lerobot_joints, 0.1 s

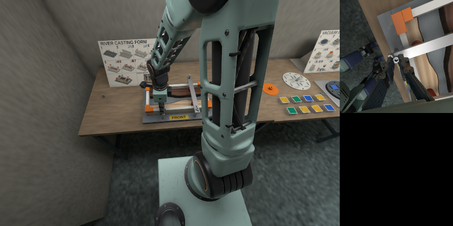R joints -11 23 12 126 -8 32 -56, 384 137 964, 0 0 -100, 100 -8 0, 14. Torso joints 430. Base. Head -5 58. Camera -11 129 1552, 53 -5 -85, -9 -100 0
{"j1.pos": -10.8, "j2.pos": 22.9, "j3.pos": 11.8, "j4.pos": 126.1, "j5.pos": -8.4, "j6.pos": 32.0, "j7.pos": -56.4, "grip.pos": 10, "t1.pos": 430.2, "forward.pos": 0.0, "left.pos": 0.0, "turn_left.pos": 0.0, "pan.pos": -4.9, "tilt.pos": 57.9}

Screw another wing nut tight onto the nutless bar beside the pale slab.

{"j1.pos": -16.6, "j2.pos": 22.7, "j3.pos": 5.1, "j4.pos": 125.9, "j5.pos": -3.3, "j6.pos": 31.7, "j7.pos": -33.0, "grip.pos": 0, "t1.pos": 430.2, "forward.pos": 0.0, "left.pos": 0.0, "turn_left.pos": 0.0, "pan.pos": -4.9, "tilt.pos": 57.9}
